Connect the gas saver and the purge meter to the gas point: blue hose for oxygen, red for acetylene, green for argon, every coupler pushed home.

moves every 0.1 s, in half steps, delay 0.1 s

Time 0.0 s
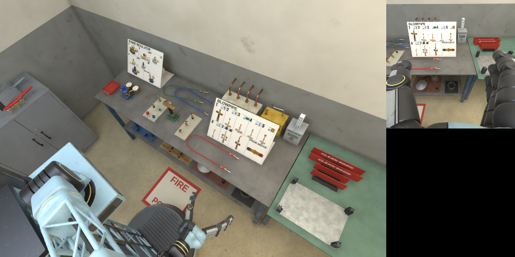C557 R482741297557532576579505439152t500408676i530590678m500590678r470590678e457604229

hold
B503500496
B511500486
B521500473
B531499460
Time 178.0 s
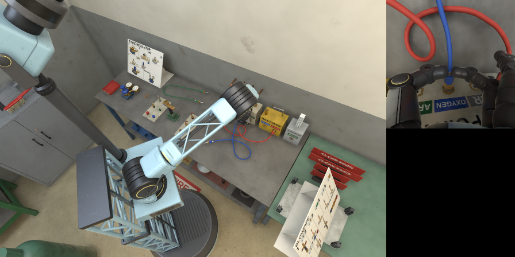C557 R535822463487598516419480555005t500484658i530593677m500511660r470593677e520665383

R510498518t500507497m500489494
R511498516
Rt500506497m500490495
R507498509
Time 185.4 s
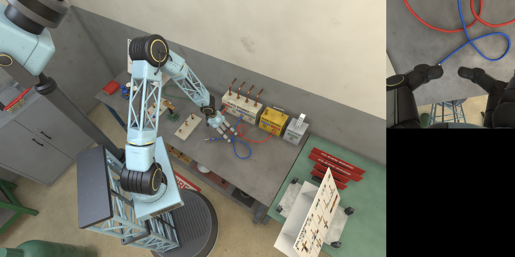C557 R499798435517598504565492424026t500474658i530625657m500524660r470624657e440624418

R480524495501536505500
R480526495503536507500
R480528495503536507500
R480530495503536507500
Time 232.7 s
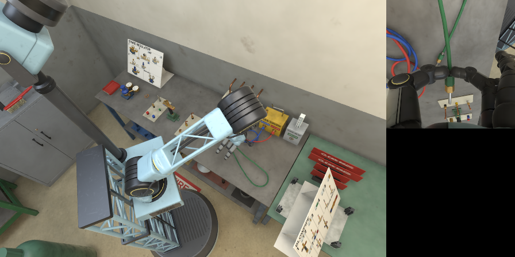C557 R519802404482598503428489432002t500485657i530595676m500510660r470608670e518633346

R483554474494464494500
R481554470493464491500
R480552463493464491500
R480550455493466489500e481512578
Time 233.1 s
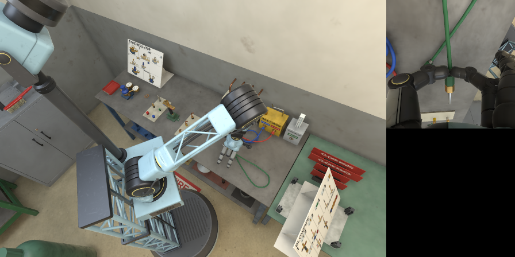C557 R515816397488599494451489413002t500485657i530595676m500510660r470608670e519640359

R480546451494470487500e475512581
R481534461495478490500e471508576
R482524468495486490500e471506569
R486520473496492491500e470506566
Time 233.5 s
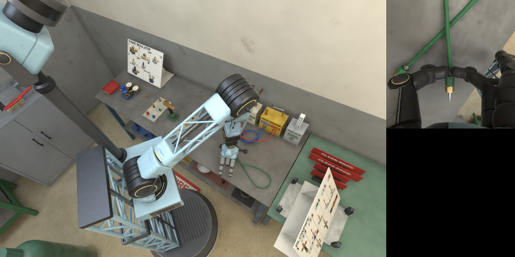C557 R511825388497599488469488406002t500485657i530595676m500510660r470608670e515643374

R485520475495492492500e476510556
R483518474495492492500e488516535
R481518473496494488500e510522506
R482518475495496485500
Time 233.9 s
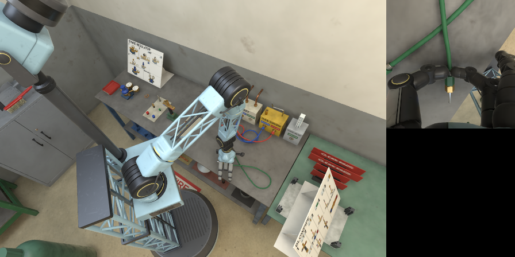C557 R508829383502599486473487404002t500485657i530595676m500510660r470608670e512645381

R489512484497498489500
R494506494
hold
hold
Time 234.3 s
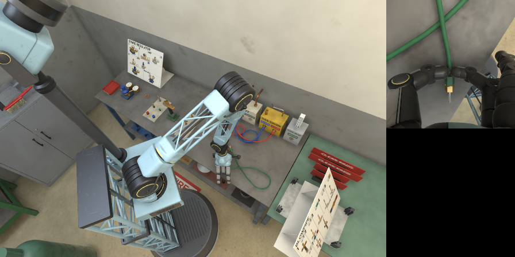C557 R505831379510598484474487404002t500485657i530595676m500510660r470608670e516649379

R499498502
R486492508500504500500
R472486516500510500500
R463488527501516498500
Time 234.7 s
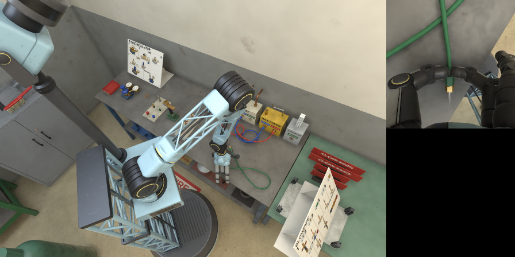C557 R502830381510598484471487405002t500485657i530595676m500510660r470608670e514648380

R460492532501522498500
R457500533502522501500
R458506531502518501500
R466512526502512501500
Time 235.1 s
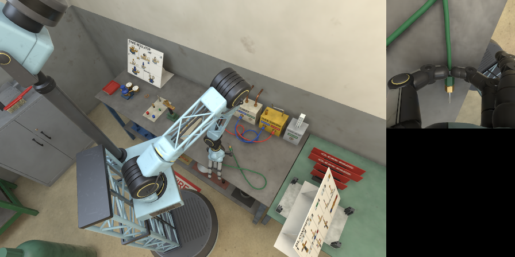C557 R495829387508598483458488410002t500485657i530595676m500510660r470608670e512648384

R475514518500508500500
R486508508
hold
R500500500
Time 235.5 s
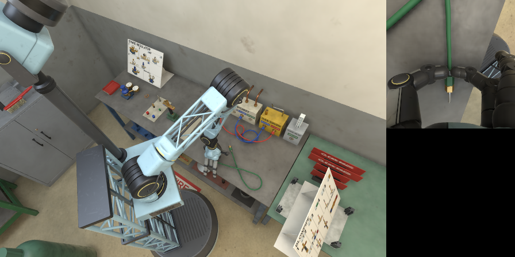C557 R490831390507598483454488412002t500485657i530595676m500510660r470608670e512652387

R500500500
hold
hold
Rt500518489i500503499m500471478r500501499
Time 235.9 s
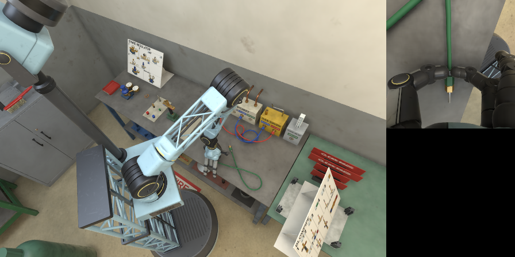C557 R490832390507598483454488412002t500485657i530595676m500510660r470608670e512652387

Rt500507495i500514492m500486489r500508494
Rt500494501i500523486m500506498r500513490
Rt500489502i500520487m500514500r500514488
Rt500488502i500517487m500516501r500510491
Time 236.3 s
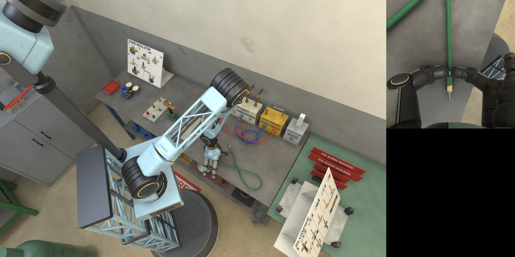C557 R490831390507598483454488412006t500482657i530612667m500512658r470617664e512651387

Rt500492501m500511502r500506495
Rt500497501m500503501
Rt500499500
R502486501500502500500m500499500
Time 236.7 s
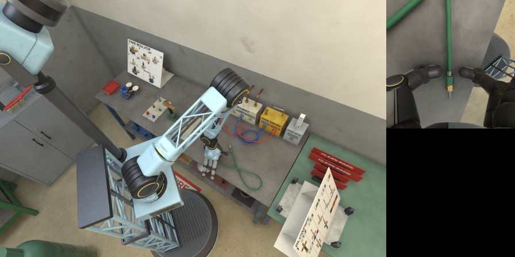C557 R490831390507598483454488412028t500474658i530624657m500524660r470625656e512651387

R505458503502504501500
R514438508501512503500t500501500e475432476
R524434514502522504500e480430460
R531444519504530505500
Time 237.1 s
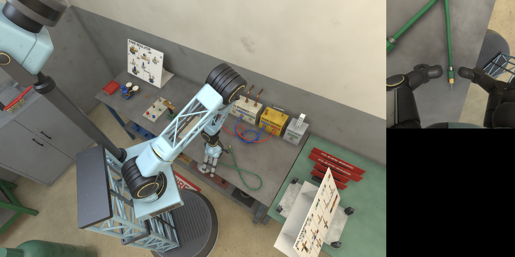C557 R493820392505599484446489417027t500474658i530624657m500524660r470625657e508639382

R534458518503534507500
R535472519503534507500
R536482517504534505500
R534488518507534504500
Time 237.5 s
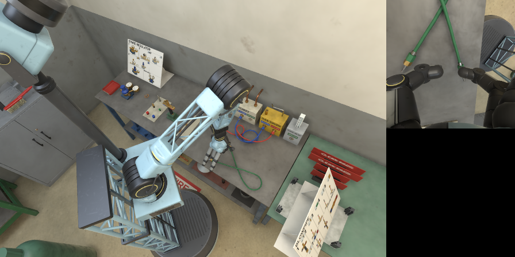C557 R500813396497599486427489433027t500474658i530624657m500524660r470625657e511635370

R532492517507534504500
R535496516507536504500
R533498515505534503500
R533502515506534501500
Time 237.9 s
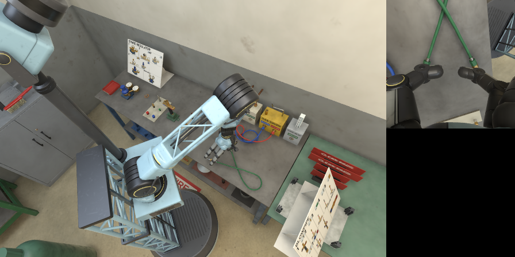C557 R507812400492599491413489451027t500474658i530624657m500524660r470625657e515636363

R532504517508534502500
R532506517506532501500
R530510516506528501500
R528514519504522500500
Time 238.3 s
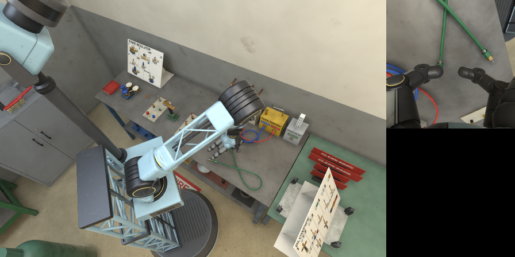C557 R514813404490599499404490475027t500474658i530624657m500524660r470625657e519639357

R524518522504518500500
R519516516503512499500
R509508508
hold
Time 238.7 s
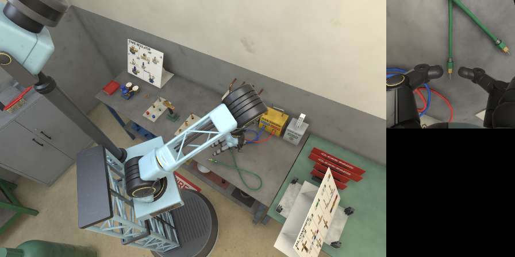C557 R518816407489599501402490485027t500474658i530624657m500524660r470625657e521643357

hold
hold
R496524500498496499500
R493550503496494500500
R492564505496494500500
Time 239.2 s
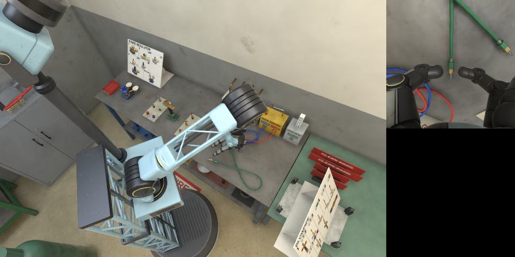C557 R518818407490599501402490483027t500474658i530624657m500524660r470625657e521644359

R495560501
R494548499498498499500
R496536500
R500520500
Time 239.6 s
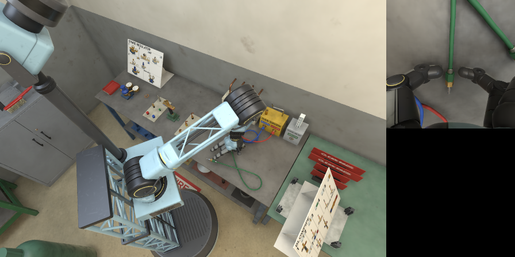C557 R516831408490599498403489480027t500474658i530624657m500524660r470625657e523654367

R497510498t500500502m500498500
Rt500502502m500495500
Rm500495500
Rt500502502m500495500
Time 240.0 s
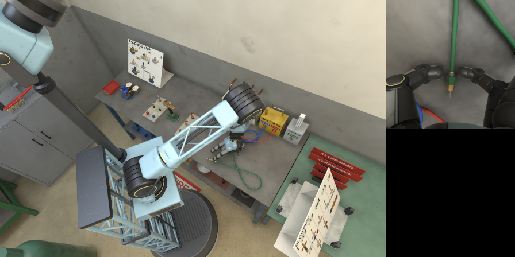C557 R517832408491600498402491480021t500477656i530625656m500521660r470625657e523654370

Rt500502502m500495500
Rm500495500
Rt500502502m500495500
Rt500502502m500495500
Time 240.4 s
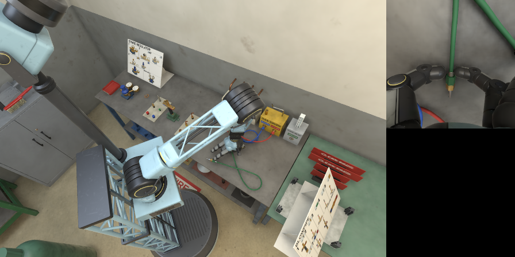C557 R517832408491600498402490480014t500479656i530625656m500516660r470625657e523654370

Rt500502502m500495500
Rt500502502m500501500
Rt500501500i500498502m500493496r500499501
Rt500509496i500495504m500481488r500496504
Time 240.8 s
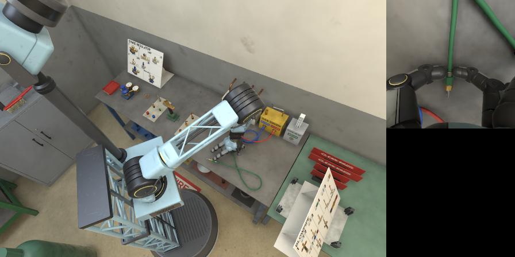C557 R517832408491600498402490480008t500481656i530625656m500513661r470625657e523655369

Rt500515491i500493506m500471478r500493506
Rt500518490i500493506m500469476r500492507
Rt500518491i500492506m500469477r500492506
Rt500518491r500492506
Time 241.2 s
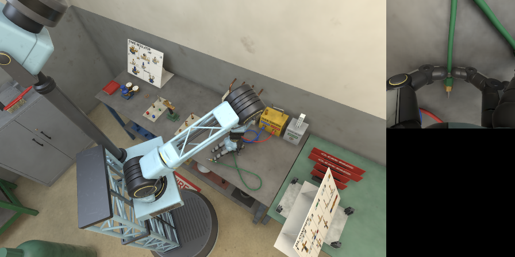C557 R516833408490599497403489480004t500483654i530624658m500510659r470619662e524655369

Rt500518491i500492506r500492506
Rt500519490i500492506m500469476r500492505
hold
R498502499i500492506m500468476r500497502
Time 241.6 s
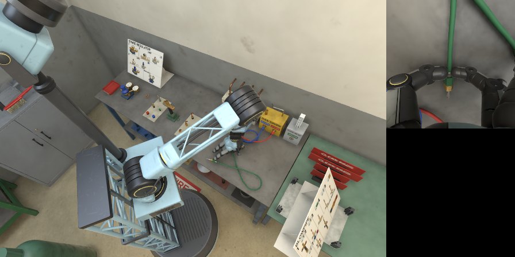C557 R516833408489599497403489481003t500483655i530620660m500510659r470609670e524656368

R500482500501502498500i500492505r500495503
R504458505503506499500
R513436517503512499500i500492505m500467475r500498501
R520426528501520503500t500519489i500494504r500498501
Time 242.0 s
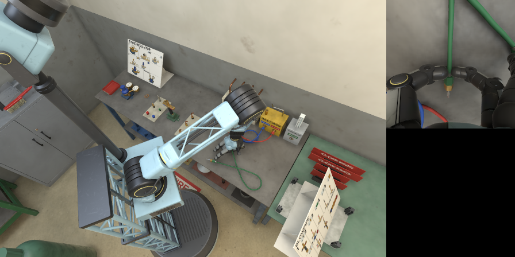C557 R517827409489599499402489484003t500484656i530610667m500510660r470603673e523650364

R526430541500528504500
R532442547501532505500t500520489i500495503m500467474r500498501
R534458553500534507500i500495503
R536468552500536507500t500520488i500495503r500498501
